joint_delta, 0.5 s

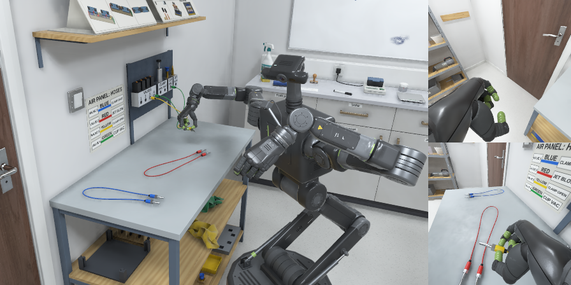R joints 102 123 -88 108 130 -68 -15, 277 -480 111, -5 52 -85, 100 10 0, 2, tips 18 34 106, 18 57 108, 7 45 62, -11 43 56, -22 42 51. L joints -12 107 53 120 95 -68 77, 461 277 284, 18 -45 -88, -93 -36 0, 13, tips 17 -27 106, 17 -67 107, 6 -44 74, -10 -40 66, -22 -39 59. Torso joints 182. Base. Camera 1010 1086 792, -45 -80 -39, -88 47 4

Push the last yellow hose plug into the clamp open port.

R476468676466525387601498t501508496i502492496m500499501r500500500l500500500 Lt500500500i500500500m500500500r500500499l501501500 B500500500
